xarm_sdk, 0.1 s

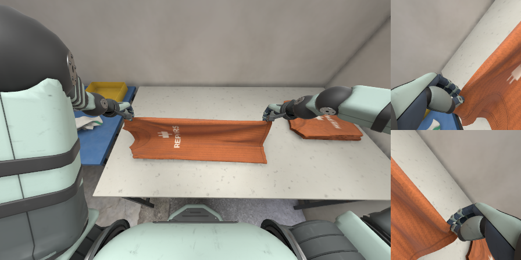R 505 -323 160, 0 0 -100, 100 -2 0, 0, tips 12 43 100, 22 45 105, 3 51 106, -10 44 102. L 514 291 162, -1 1 -100, -100 2 1, 1, tips 13 -36 102, 16 -51 105, 4 -49 105, -11 -46 103. Base. Head 0 54. Camera 127 -1 610, 59 0 -81, 0 -100 0
right.set_servo_cartesian([504.9, -323.2, 160.4, 179.9, 0.1, 89.0])
right.set_gripper_position(0)
right.move_thumb(11.7, 43.2, 100.4)
right.move_index(22.1, 45.3, 104.6)
right.move_middle(3.4, 50.8, 106.2)
right.move_ring(-10.3, 44.1, 102.4)
left.set_servo_cartesian([514.1, 291.0, 162.1, 179.6, 0.5, -91.0])
left.set_gripper_position(11)
left.move_thumb(13.3, -36.2, 102.4)
left.move_index(16.3, -50.8, 105.4)
left.move_middle(3.6, -48.8, 104.6)
left.move_ring(-10.7, -45.8, 102.8)
base.move(0.0, 0.0, 0.0)
head.move(0.0, 53.9)

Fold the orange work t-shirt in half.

right.set_servo_cartesian([488.9, -323.9, 174.5, 180.1, 0.2, 89.0])
right.move_thumb(16.1, 61.3, 89.0)
right.move_index(16.9, 31.5, 97.4)
right.move_middle(3.5, 39.8, 101.0)
right.move_ring(-10.2, 42.1, 102.3)
left.set_servo_cartesian([498.1, 292.3, 176.7, 179.5, 0.5, -90.9])
left.set_gripper_position(0)
left.move_thumb(17.0, -61.1, 88.3)
left.move_index(16.4, -32.6, 97.9)
left.move_middle(4.0, -41.2, 101.3)
left.move_ring(-10.6, -44.6, 102.4)
